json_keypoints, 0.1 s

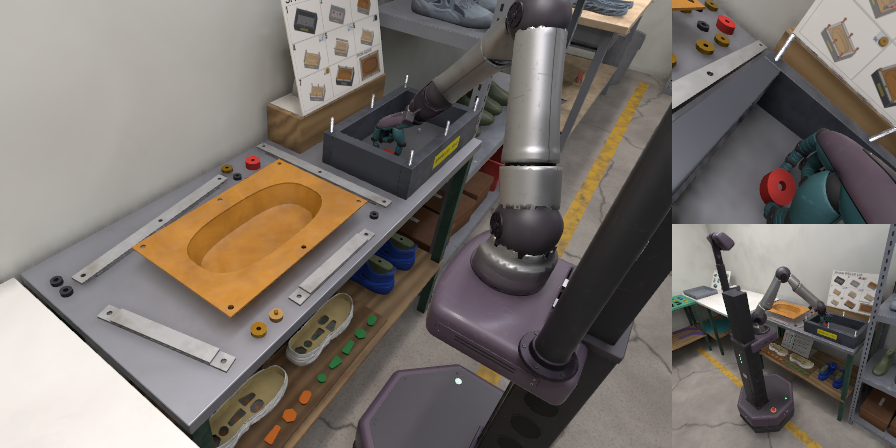R 498 -290 853, 0 0 -100, 100 0 0, 22, tips 16 22 124, 16 73 125, 6 44 63, -10 42 56, -22 41 51. Base. Camera -4 711 1509, 42 -64 -64, -81 -59 7
{"arm": {"points": [498.2, -289.9, 973.4, 477.3, -290.3, 853.4, 519.4, -290.3, 853.4], "thumb": [16.0, 21.6, 123.9], "index": [15.7, 72.8, 124.9], "middle": [6.2, 44.5, 63.1], "ring": [-9.9, 42.3, 56.1], "little": [-21.9, 41.4, 50.9]}, "base": [0.0, 0.0, 0.000]}

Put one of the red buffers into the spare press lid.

{"arm": {"points": [498.3, -289.8, 975.1, 472.0, -290.2, 855.0, 524.8, -290.2, 855.1], "thumb": [15.5, 13.6, 123.9], "index": [15.7, 80.3, 125.0], "middle": [6.1, 44.0, 67.6], "ring": [-9.9, 40.3, 58.6], "little": [-21.4, 39.4, 52.9]}, "base": [0.1, -0.1, 0.000]}
